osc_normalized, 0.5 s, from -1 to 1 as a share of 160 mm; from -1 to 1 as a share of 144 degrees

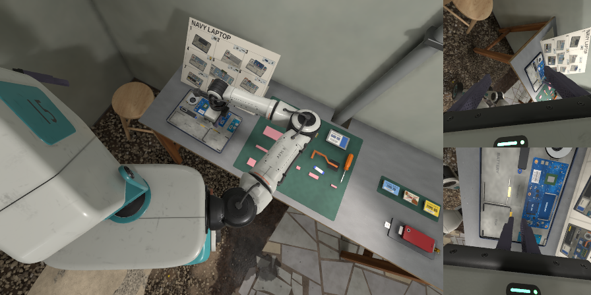R 444 -199 61, 1 0 -100, 85 -53 1, 17. L 445 368 262, 29 -60 -74, 47 -59 66, 128. Base. Camera 22 -188 940, 32 -3 -95, -2 -100 3

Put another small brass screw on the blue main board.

[-0.501, -0.535, -0.002, 0.001, 0.000, 0.003, 0.73, 0.000, 0.000, 0.000, 0.000, 0.000, 0.000, -1.00, 0.000, 0.000, 0.000]
